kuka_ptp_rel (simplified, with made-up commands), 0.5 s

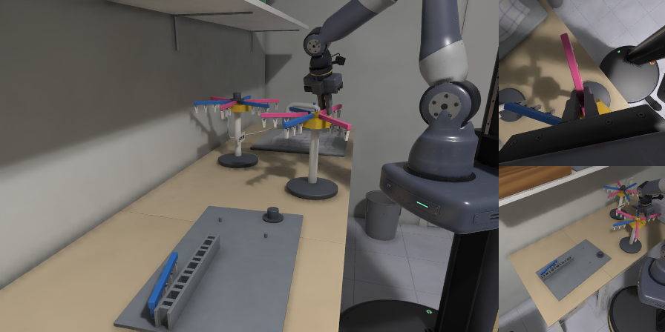R joints 55 20 102 -24 60 102, 202 -344 1001, -29 -19 -94, -57 82 1, 11. Torso joints 508. Base. Camera 745 665 1178, -26 -91 -31, -96 27 0

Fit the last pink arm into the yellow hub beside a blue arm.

PTP_REL {A1 0.03, A2 -0.02, A3 -0.06, A4 0.03, A5 0.09, A6 -0.12}
GRIP(25.7)
